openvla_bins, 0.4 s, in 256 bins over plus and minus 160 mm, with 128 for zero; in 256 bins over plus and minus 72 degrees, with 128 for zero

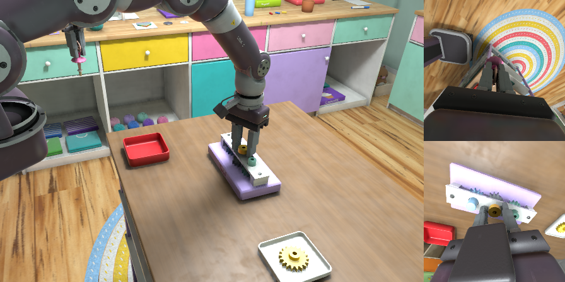R 81 16 933, -4 84 54, 77 36 -52, 35. L -400 -266 1096, -2 84 54, 61 -42 67, 14. Base. Camera 594, 3 -84 -54

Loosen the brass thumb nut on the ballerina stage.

128 128 128 125 205 177 95 128 128 128 128 128 128 23 128 128 128
